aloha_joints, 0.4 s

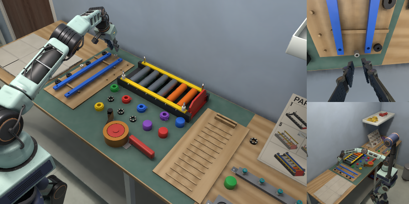R joints -10 72 33 40 -42 50 21, 791 282 89, 42 12 -90, -26 97 1, 25. Torso joints 371. Base. Camera -100 -663 924, 57 42 -70, 61 -79 2
[-0.181, 1.256, 0.582, 0.700, -0.730, 0.864, 0.371, 0.18, 0.371, 0.000, 0.000, 0.000]

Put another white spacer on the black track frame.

[-0.187, 1.269, 0.578, 0.691, -0.738, 0.843, 0.353, 0.18, 0.371, 0.000, 0.000, 0.000]
